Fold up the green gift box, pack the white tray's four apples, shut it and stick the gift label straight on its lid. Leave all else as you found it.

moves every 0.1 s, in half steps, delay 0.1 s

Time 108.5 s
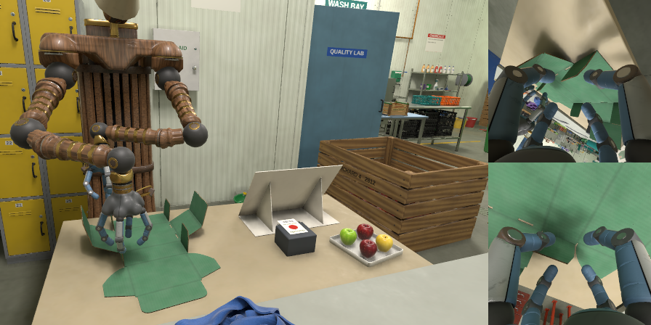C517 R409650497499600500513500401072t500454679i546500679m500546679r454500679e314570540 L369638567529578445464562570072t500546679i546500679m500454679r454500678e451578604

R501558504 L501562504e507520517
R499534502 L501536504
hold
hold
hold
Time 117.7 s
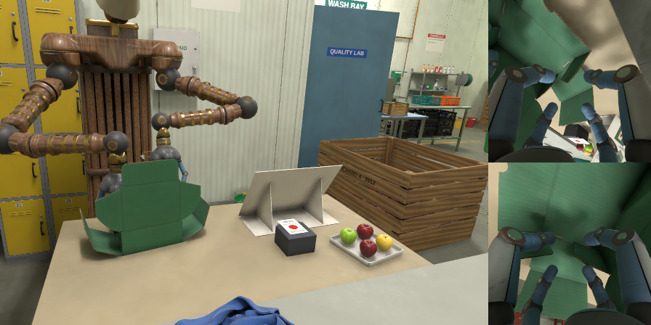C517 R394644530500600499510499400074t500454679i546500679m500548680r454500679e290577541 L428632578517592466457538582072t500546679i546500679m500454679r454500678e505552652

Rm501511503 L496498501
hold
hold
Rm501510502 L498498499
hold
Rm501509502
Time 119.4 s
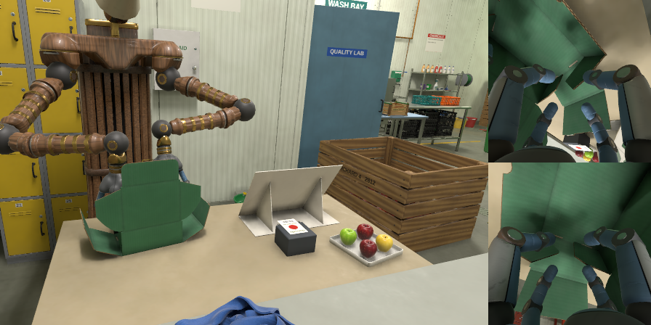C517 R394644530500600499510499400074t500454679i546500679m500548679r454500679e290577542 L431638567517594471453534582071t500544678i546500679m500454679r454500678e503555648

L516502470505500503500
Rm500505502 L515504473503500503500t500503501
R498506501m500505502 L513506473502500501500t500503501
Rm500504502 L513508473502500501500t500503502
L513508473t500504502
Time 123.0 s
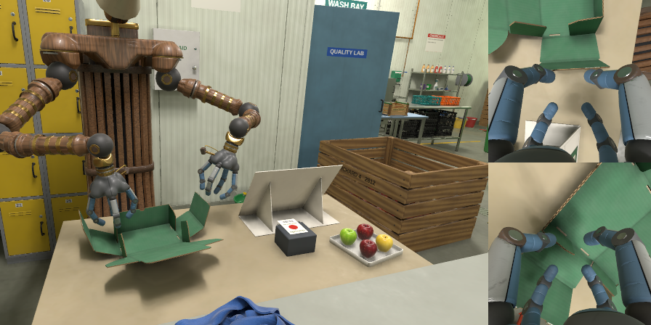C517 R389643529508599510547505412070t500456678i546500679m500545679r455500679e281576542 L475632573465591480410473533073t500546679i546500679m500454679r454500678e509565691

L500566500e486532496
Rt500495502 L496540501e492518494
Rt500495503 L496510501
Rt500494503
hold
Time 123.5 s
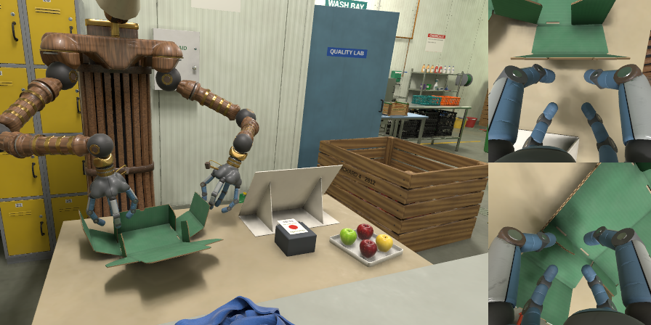C517 R389643529508599510547505412071t500455678i546500679m500545679r455500679e281576542 L477645573463590479410470530073t500546679i546500679m500454679r454500678e506573692

hold
hold
Rt500493502
L498498501
R499508502 L498476501
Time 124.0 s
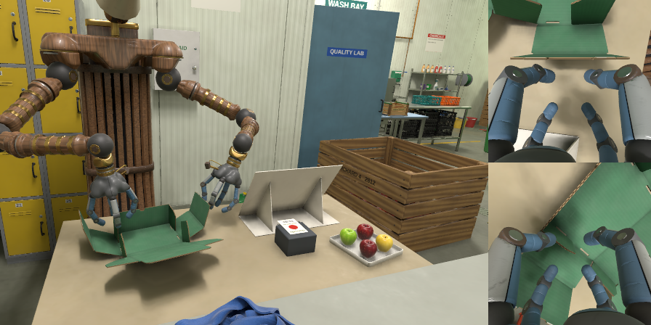C517 R389643529508599510547505412071t500455679i546500679m500545679r455500679e281576542 L477645573463591479409470530073t500546679i546500679m500454679r454500678e506573692

R499502502 L498440501
R498496501t500494502 L490416501499500498500
R498490501 L480410502499502496500e519454492
R498484501t500500501 L451426502497508490500e517456487
R498480501t500503500 L412452505495514483500e510470476
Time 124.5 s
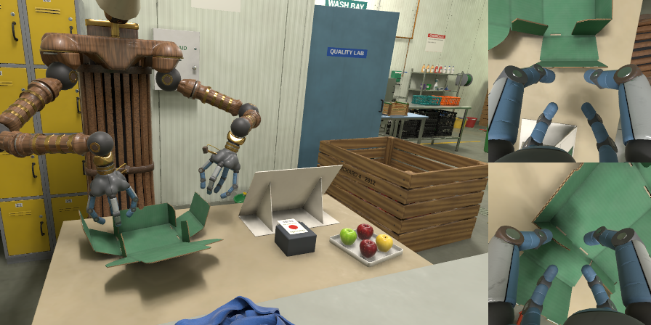C517 R389642529509599509547504412079t500447681i546500679m500545679r455500679e280576542 L474627573466591479409473531073t500546679i546500679m500454679r454500678e509565693

R499472498t500505499 L387474506493518477500e506478465
R502464493501500502500t500505498 L379488508491520476500e502484451
R508464485502502506500t500504498 L379494506491520476500e500486437
R516470477500502508500 L379496506491518476500
R523478464500502515500 L379496506492520473500
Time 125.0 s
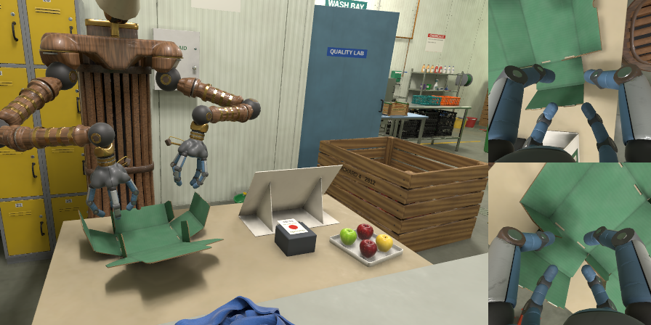C517 R391633526506599509546505411073t500453679i546500679m500545679r455500679e283571539 L444622575483596476412497548073t500546679i546500679m500454679r454500678e511558682

R532486453501504518500e584456480 L378496502492520473500
R535490448501504518500e591454484 L383494493491520476500e460508372
R533492451501504518500 L391494482491520476500
R531492456501504516500 L398492473491518476500
R527496457501504516500 L407490461491518476500e428482361
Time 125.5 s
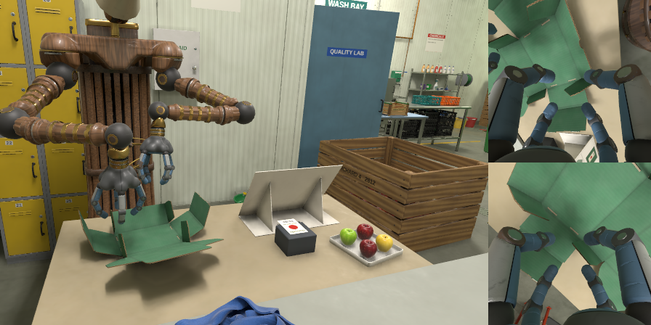C517 R400630513489599511542515410072t500454679i546500679m500545679r455500679e304560535 L413621572503595469425522563073t500546679i546500679m500454679r454500678e502558649

R527500457498504515500 L411490453493518475500e421474367
R527502459498504515500 L413490446493518475500e409472375
R527506459500502515500 L414490440490520474500e402472385
R521516471499502511500 L414496440490520474500e397476397
R509530487498502507500 L417506443491518476500e399480413
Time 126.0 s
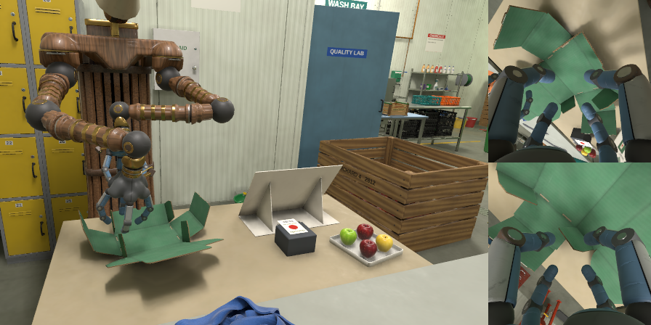C517 R407631501475596514536523409072t500454679i546500679m500545679r455500679e330553538 L389618556520590460446544572073t500546679i546500679m500454679r454500678e478551612

R502540493497500503500 L438528458492514481500e423496443
R501542496 L467552479495508491500e460518478
R502542501498500501500 L490564495498504499500e485532500
R501538504 L502564501e498534509
R501526504 L504544505
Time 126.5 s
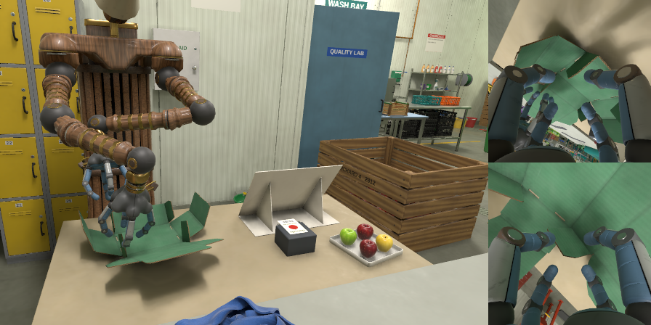C517 R408642499472595514534523409072t500454679i546500679m500545679r455500679e339556543 L377630548527585454458553574073t500546679i546500679m500454679r454500678e459552598

L501518504
hold
hold
hold
L501498502
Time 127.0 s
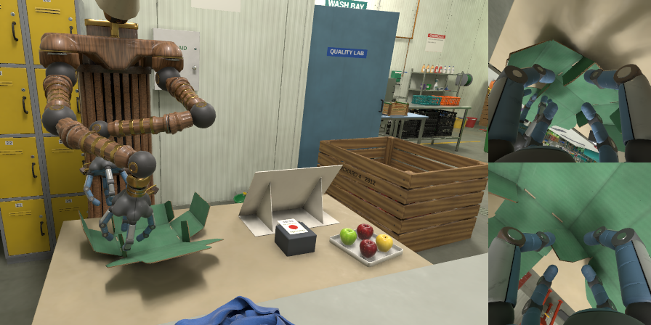C517 R408645499473595513534523409072t500454679i546500679m500545679r455500679e340557544 L378634548526585454458553574073t500546679i546500679m500454679r454500678e459555599

hold
L503498503
hold
hold
R496500507 L506504484
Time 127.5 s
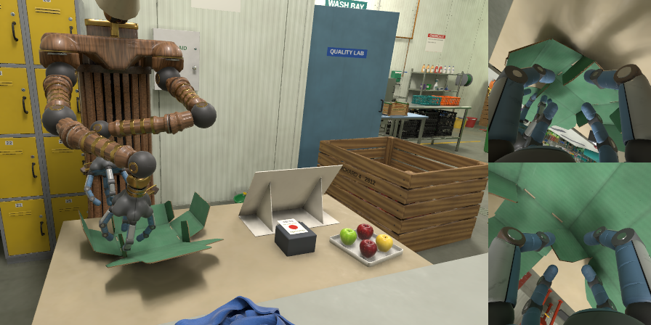C517 R408645499473595513534523409072t500454679i546500679m500545679r455500679e340557544 L378634548526585454458553574073t500546679i546500679m500454679r454500678e460555599

R493502510 L513508467500498500500
R493502512 L513510473
R495502512500498500500 L507510488e502498501
R493502510 L503508497
R493500512500500500500 L503504497
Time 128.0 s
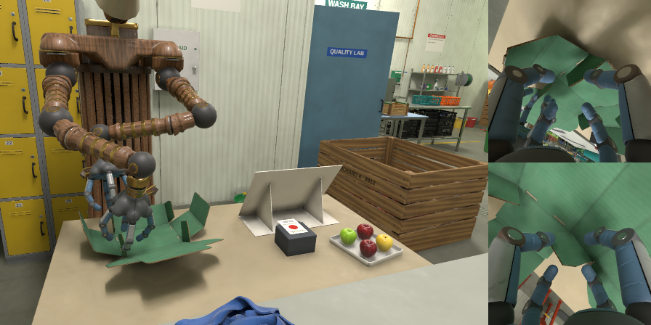C517 R407646501472595513535523409072t500454679i546500679m500545679r455500679e337559543 L381637542526585455457552574073t500546679i546500679m500454679r454500678e460555600

R491492519498506501500 L502504499
R489484528498510501500
R487482533500514500500
R485484536501516498500m500497500
R482486539503516497500m500496500e462508490 Lt500502501
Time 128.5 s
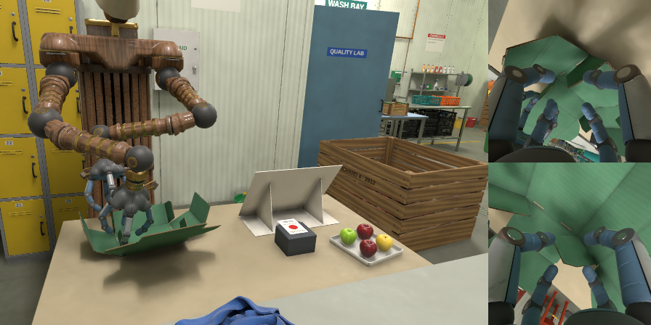C517 R405642507474596513528520406075t500454679i546500679m500549679r455500679e330560540 L381637542526585455457552574071t500544678i546500679m500454679r454500678e461556600

R481490541505516494500m500495500e458510491
R481494541506516492500 L502500499498500499500t500503501
R480498539506514492500 L501500502
R482502537508514491500 L499496504t500503501
R482506537505512490500 L498492507
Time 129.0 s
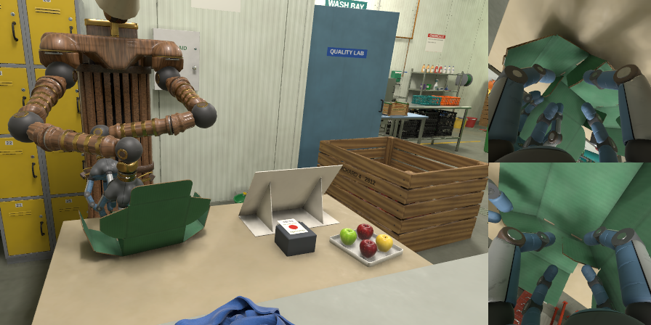C517 R400639517484597517516520403072t500454679i546500679m500546679r455500679e314564538 L381637542526585454458553574072t500545678i546500679m500454679r454500678e461555600

R481514535495506489500 L493484512
R482520532483502486500 L490476522t500499500
R484520530484500488500m499499500e449522504 L485464540e498488494
R488518524489500491500 L488456558e503484497
R491516519490500493500m499501500 L511454568504500501500e527486513
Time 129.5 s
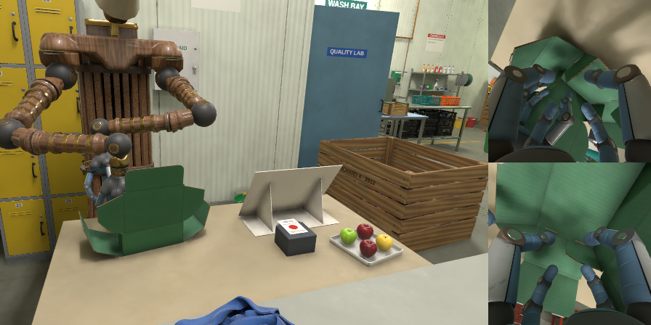C517 R396642524496600505514506401070t500454679i546500679m500543678r455500679e297571538 L378630549526585454458553573073t500546679i546500679m500454679r454500678e460554599

R494514516492500494500 L542456567507500504500e556484534
R499510511m499502501 L575462557510500505500e583478555
L598468549512498507500e601470575
R501506502502500501500m500503502 L605472544514498506500e605470588
L605474544514500506500e598474599
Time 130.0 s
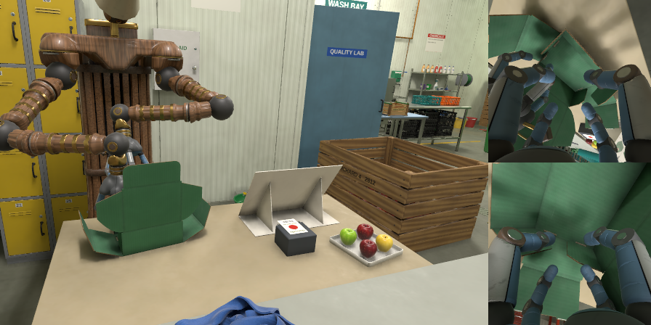C517 R396644526501600499514499401070t500454679i546500679m499543677r455500679e292573539 L395620565522589461455545577072t500546679i546500679m500454679r454500678e478548611

R499506502m500504502 L602480541512500507500e592476607
Rm500505503 L600490535512498505500e578474602
Rm500506503 L587514518509498504500e557490588
L571542502e537510568
L558558491e523520550
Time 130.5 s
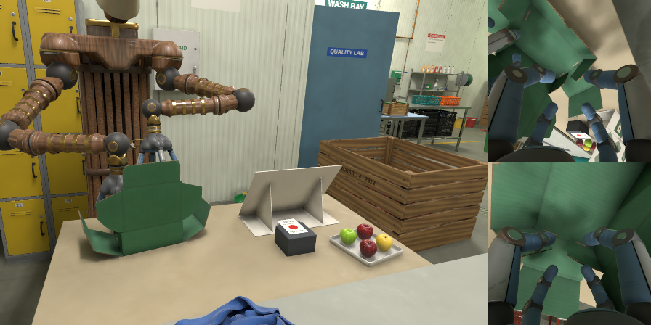C517 R396643526500600499514499401070t500454679i546500679m500544678r455500679e292573540 L421620573517594470453535581072t500546679i546500679m500454679r454500678e501542638

Rm500506503 L546558487e512524534
Rm501507503 L526534490500500500500e505512517
L506510498e501502504
Rm501508503 Le500502500
Rm501509503
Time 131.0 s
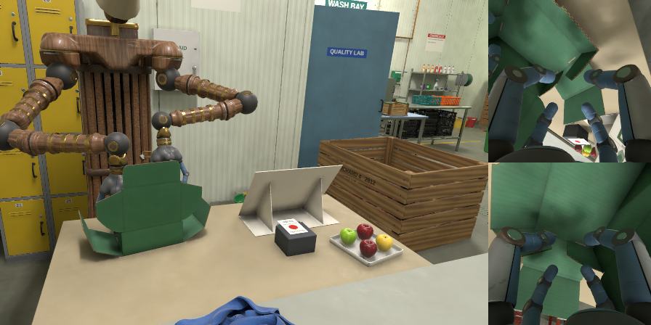C517 R396643526500600498513498401070t500454679i546500679m500543678r455500679e292573539 L430630571517594470453534581072t500546679i546500679m500454679r454500678e504546647

R498508501 L499502498
Rm501509503 L502520493
R497510503m501510503 L505538488
L506534486
R497510503m501510503 L506520486
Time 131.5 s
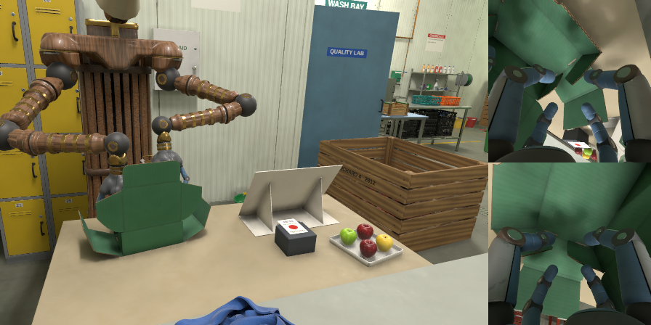C517 R396643526500600498513498401071t500454679i546500679m500545678r455500679e292573540 L431635569517594470453534581072t500546679i546500679m500454679r454500678e504549647

L510512478502500501500e495500491
L516508468505500503500e496490487
L519504465506500505500e494492487
Rm500509503 L518506468505500503500
L518508468505500503500t500503501
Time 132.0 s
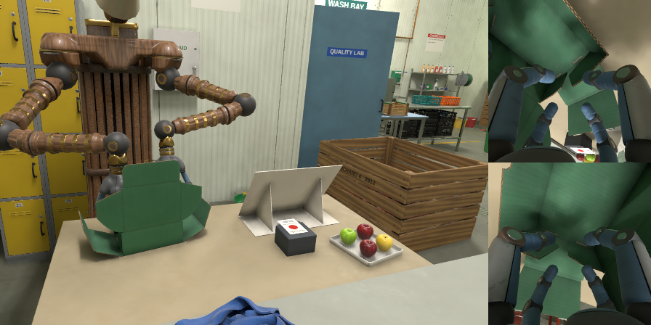C517 R395643527500600498513498401072t500454679i546500679m500546678r455500679e291573540 L435638562515596474452530583070t500543678i546500679m500454679r454500678e503548645

L516510470t500504501
L514512471502500501500t500505501
Rm501509504 L515512473502500501500t500506502
L514512475502500501500t500506502
L511512480t500506502
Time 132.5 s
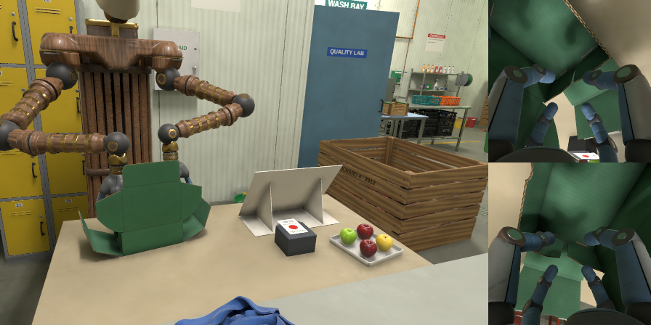C517 R395643527500600498513498401072t500454679i546500679m500546678r455500679e291573540 L439640554512597479452524584070t500544678i546500679m500454679r454500678e501549642

L505508490t500506502e496502493
Le499498496
L500504500t500505502
Rm501510503
R498510501506498500500
R493508498513486500500 Lt500505502
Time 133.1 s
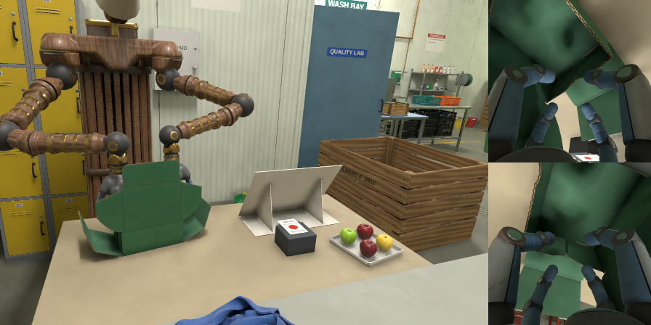C517 R395643527500600498513498401072t500454679i546500679m500546679r455500679e291573540 L440641552512597479452524584072t500545678i546500679m500454679r454500678e501549640

R488506495519470501500
R481506491517454495500
R478510490514446490500 Lt500505502
R483512492509464489500e476502503
R492516500505488490500
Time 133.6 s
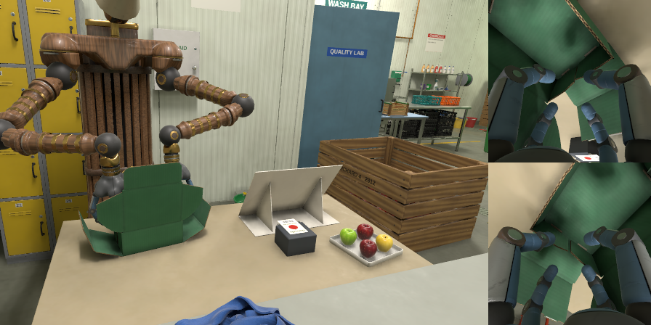C517 R392643525504600508544505410072t500454679i546500679m500546679r455500679e287572540 L440641551512597480452524584072t500546679i546500679m500454679r454500678e501548640

R496516501500498494500 Lt500506502
R499518502499500498500m498509503 L499502502
Rm497510503 L500478506
Rm496509503 L503450512500498500500
L518436520500490508500t500498500e522470531
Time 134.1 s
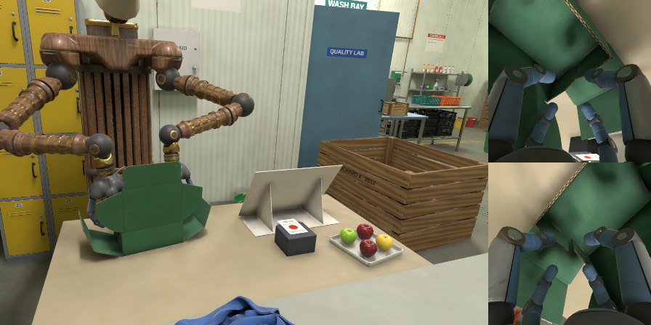C517 R391643525510599507549501413072t500454678i546500679m503546679r455500679e282574541 L440637552512597479452524584077t500551680i546500679m500454679r454500678e502546642

Rm495510503 L533440528501480518500t500495498
L552464535503472526500
L567488537505466532500
Rt500500501m496509504 L573500537506462534500e524532595
Rm496509504 L571502537506462534500e516532591
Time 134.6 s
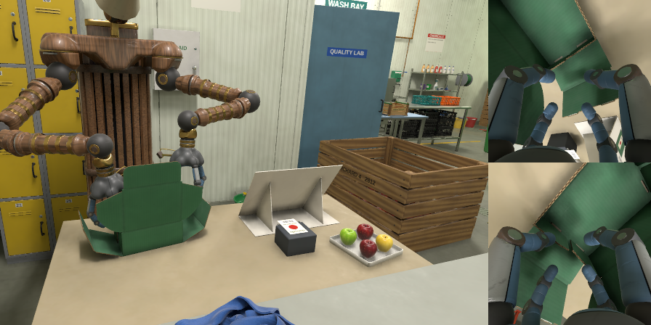C517 R391643525510599507549501413072t500454678i546500679m501546679r455500679e282574541 L451627560498598482432511572073t500546679i546500679m500454679r454500678e509547659

L569502536505462532500e509538589
L567502537505462532500e504538584
L567508537506464534500e498542580
Rm497510503 L566518535505466532500e494544571
L549542525503474524500e489544547
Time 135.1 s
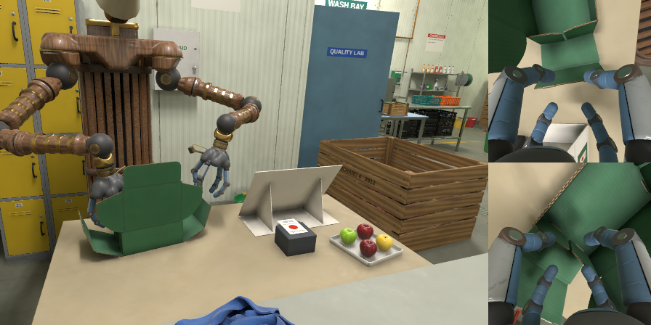C517 R391643525510599507549501413072t500454679i546500679m500546679r455500679e282574541 L470628570472594482411482543073t500546679i546500679m500454679r454500678e512557685

L527564515502484514500
L510572507501492504500
L501568502
L498540501
Rt500499500 L496510501
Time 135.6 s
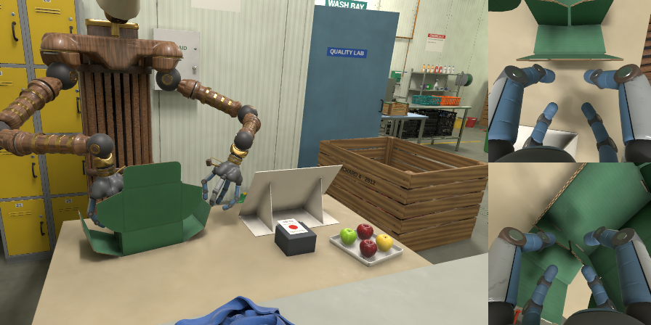C517 R391643525510599507549501413072t500455679i546500679m499546679r455500679e282574541 L478644574463590479409470529073t500546679i546500679m500454679r454500678e508569693

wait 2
Rm498509503
hold
L498500499
L495500497
hold
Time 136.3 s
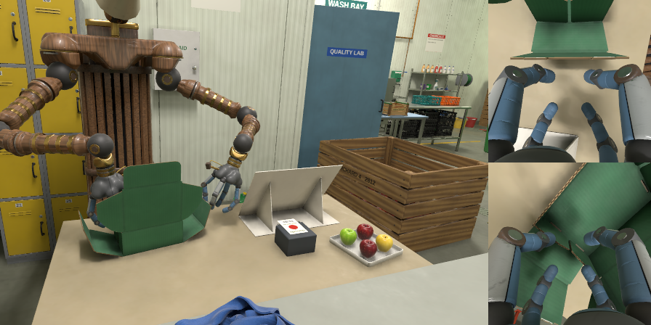C517 R391643525510599507549501413072t500454679i546500679m500546679r455500679e282574541 L478646574464591479409470529073t500546679i546500679m500454679r454500678e507570693

hold
hold
R496518501500500500500m499509503 L483500492495498510500
R497520503496500499500 L468500482489498520500e486532502
R498520501498500499500 L463496480
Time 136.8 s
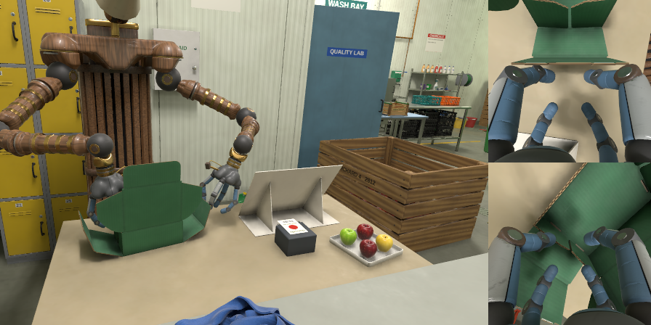C517 R391643525511599505549499413072t500455678i546500679m499547679r455500679e281574541 L475646573459588476411466530073t500546679i546500679m500454679r454500678e506572693

L462490478
R498520499t500497502m499507502 L449482469
L437476464
Rt500497502 L435476463e500496456
Rt500496502m499506502 L435482465499500502500e499494454
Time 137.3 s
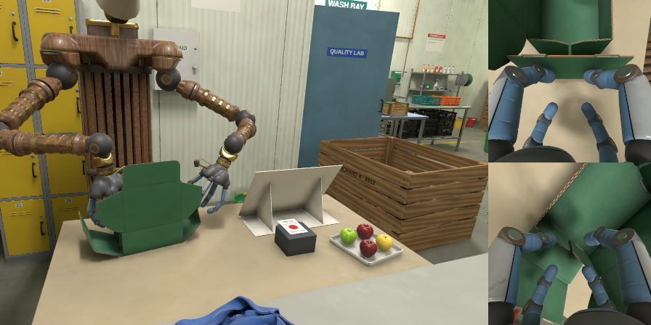C517 R391643525511599505549499413072t500456678i546500679m500547679r455500679e280574541 L461642564456586474412464530072t500546678i546500679m500454679r454500678e505574687

L438488466e495500454
L440494467499500498500
Rt500496502m499505501 L445502468504500491500
R498520501 L448510471507500488500t500501501
Rt500495502 L458518477500500500500
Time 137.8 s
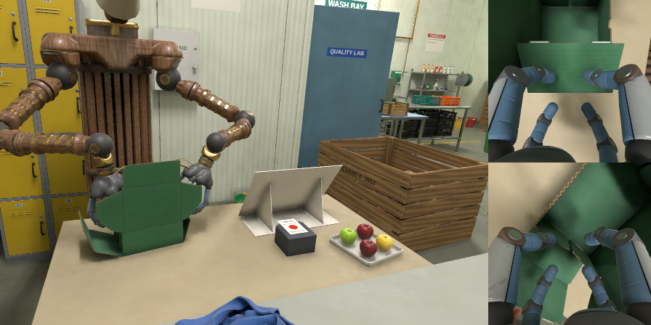C517 R391643525511599505549499413072t500455678i546500679m500547679r455500679e281574541 L446640555459588476411466530072t500546678i545500678m500454679r454500678e504573674

Rm499504501 L471524486493500512500
Rt500495503 L481524491495500510500e486528502
L483522492500500500500e493506483
Rm499503501 L485520492507500488500
L488518493513500480500
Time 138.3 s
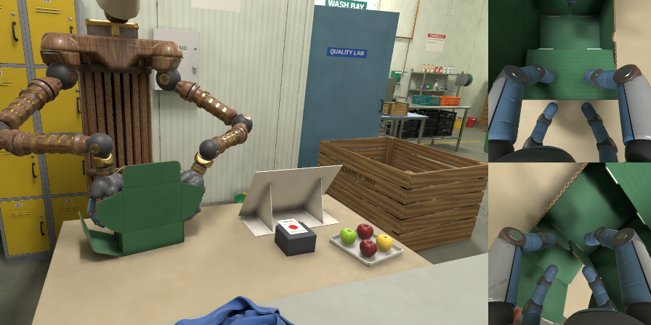C517 R391643525511599506549500413073t500456679i546500679m500548679r455500679e281574541 L439646551457586475412464530073t500546679i546501679m500454679r454500678e501577669

Rt500494502m499501501 L493512496510500485500
Rt500493502 L496506499504500493500i499499501
Rm499501501 L501502502
Rm499501501
Rt500494503m499500501 Li499498500
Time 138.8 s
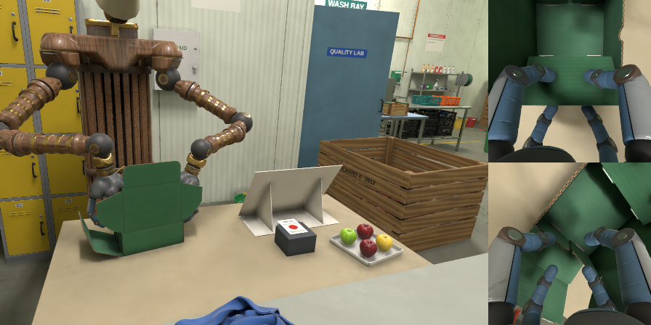C517 R391643525511599506549500413074t500455678i546500679m500548679r455500679e281574541 L438648551465591479409471529073t500546679i547501679m500454679r454500678e501573662

L500502500501500498500t500496499m500502500r502500500
L500508500498496486500t500494499i498499499m500505500r504500500
Rm499500501 L501516498495492474500
Rm499499501 L502522493490492467500t500501500i499500500m500505500r504500500
L501526489488492466500t500501500m500505500r504500500e493492471
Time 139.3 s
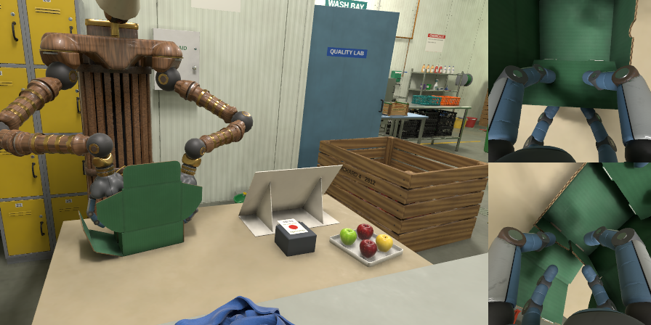C517 R391643525511599506549500413073t500455679i546500679m500547679r455500679e281574541 L438651550477594475405484526065t500543679i545500679m500458679r457500678e501572660

L500524487484492467500m500505500r504500500e491502478
Rt500493502 L504522486481492470500m500505500r504500500e488514487
Rm499499500 L507520488478492473500m500505500r504500500e488522495
L507520488476494476500m500505500r504500500
L509520487477496480500m500505500r504500500
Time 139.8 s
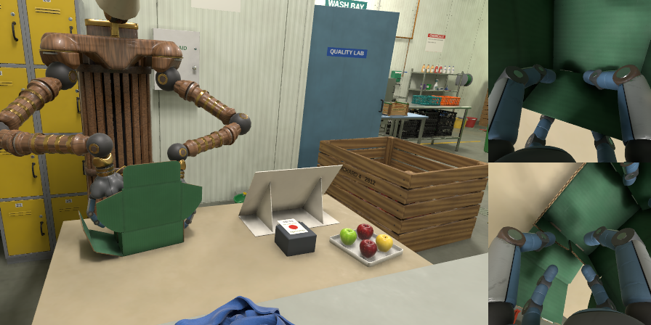C517 R391643525511599506549500413073t500454679i546500679m500546680r455500679e281574541 L441657546506591458403515519060t500545679i545500679m500465679r463500678e499574656

Rm500499500 L511516488477496484500m500505500r504500500
L510514493480496487500m500505500r499500500
Rm500500499 L511512495484496488500m500505500e491524513
L512510497487498491500t500499500m500505500e493516510
Rt500493503 L512508499490498495500m500505500e495512512
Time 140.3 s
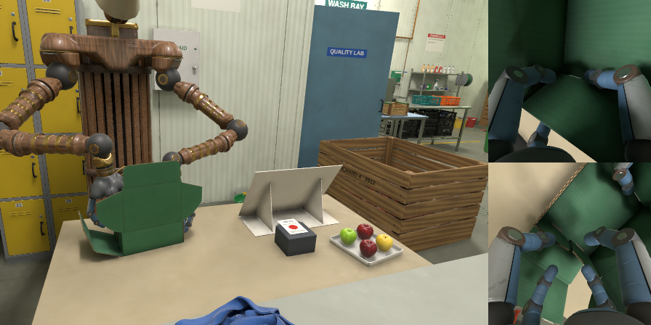C517 R391643525511599506549500413071t500455678i546500679m500545679r455500679e281574541 L443661543518580443405530511055t500546679i545500679m500472679r464499679e496583661

L513506500t500499500m500505500
L515506500499500496500m500506500
L515506502m500506500
L515508502t500498499m500503499
Lt500488496i487499496m500511494r511501496
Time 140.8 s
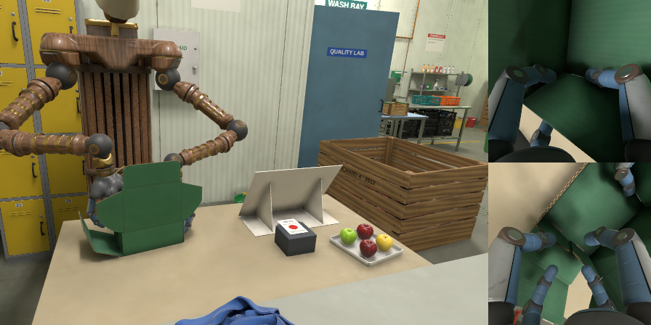C517 R391643525511599507549501413070t500455678i546500679m500545678r455500679e281574541 L445660543518578440405530510051t500549680i545501679m500479680r464499679e496584664

Rt500491504 Lt500479492i475499490m500522486r524501489
Rm500501501 Lt500471488i467499484m500529480r531500483
Lt500476490i474499487m501524483r522500487
Lt500485494i478498489m503522486r512501494
L497502505t500491497i481496491r509501496
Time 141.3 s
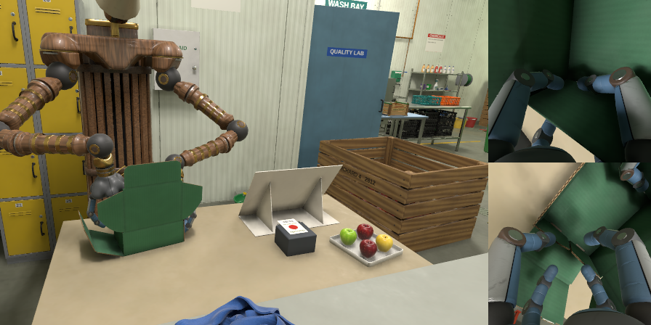C517 R391643525510599507549501413071t500454679i546500679m500545679r455500679e282574541 L447661542520577440406532509022t500531673i529503673m498490672r486499668e496584664

Rt500492503
Rm500502500 Lt500492497
Li481495490m503519487
Rm500503500 Lm504519487
Rt500492502m500503501 Li481494490
R499520502493498498500
R501520502495494497500
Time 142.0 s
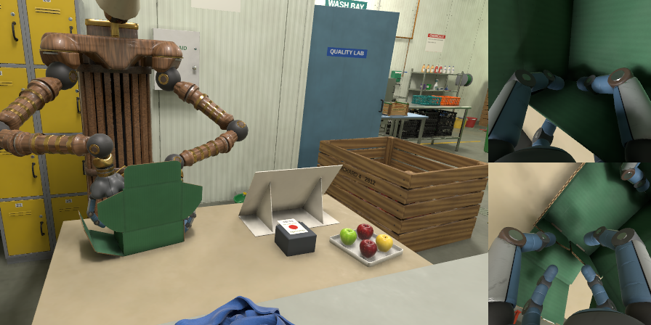C517 R391643525510599507549501413071t500455679i546500679m500545679r455500679e282574541 L447661543521577440406532509021t500530674i528502674m498490673r486500669e496584664

R501520502498496499500 Li481494489
R501520502501498502500t500493503 Li481493489
Rm500504501 Lm505519487
hold
Rt500494502m499505502 Li480493489
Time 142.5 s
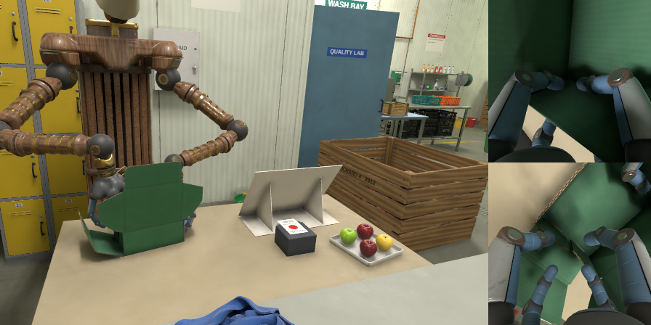C517 R392643525509599508551502414071t500454679i546500679m501544678r455500679e283573540 L447661543521577440406533509020t500530674i528502674m498490673r486500669e496584664

Rt500494502
Rm499505502 Lt500495498i483492491m505515491r506500497
Rt500495502 L494504502496500499500t500498499i487492493m506511494r502500499
Rm499506503 L492506502491498496500t500501500i490491494m506508495r500500501
L494508502491498496500t500502501i492491495m506506497r498501502
Rm498506503 L494508502493500498500t500504501i492492495m506505497r497501502
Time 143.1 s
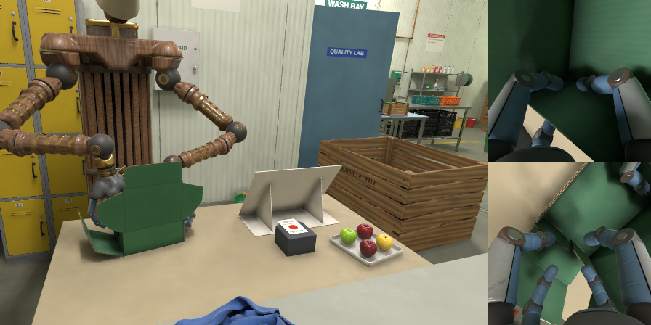C517 R392643525509599508551502414071t500454679i546500679m501545678r455500679e283573540 L446661543524574437407535507022t500530674i529501675m499489674r486499670e495586665

Rt500495502m498507503 L496510501495500497500t500504502m506505498r496501502
L496514501495500497500t500501500i495500498m501508496
Rt500496502 L497518503493500498500i496500498m501507496r497501501
L497522503493500496500
Rm498508503 L497524503492500494500i496499498r498500501e490518507
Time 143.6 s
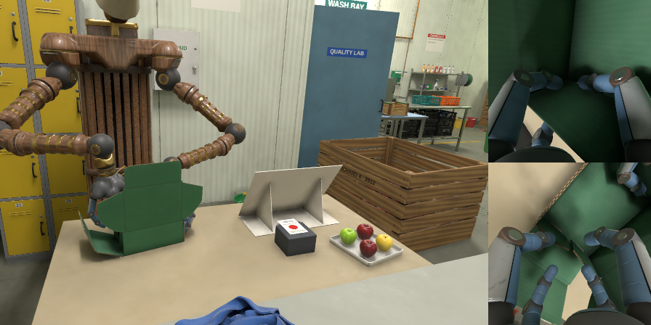C517 R392643525510599508551502414071t500454679i546500679m500545679r455500679e283573540 L446662543525573436407536505025t500533675i531501675m499488674r481500672e494588666

R500500500 L500500500500500500500e499500498
Li497499499
Rt500498500 Lt500498500i494499498m502509496r502500500
Li495498499m502508497
Rt500500499 Lt500498500
